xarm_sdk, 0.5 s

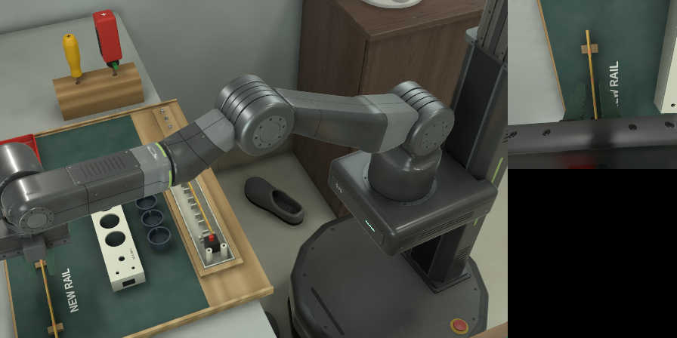R 836 3 63, 7 -1 -100, -99 8 -7, 18. Camera 789 701 910, -32 -63 -71, -89 45 0
arm.set_servo_cartesian([836.2, 2.9, 63.2, -175.9, -0.3, -94.5])
arm.set_gripper_position(142)

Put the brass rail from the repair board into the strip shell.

arm.set_servo_cartesian([836.4, 3.1, 57.1, -176.1, -0.1, -94.4])
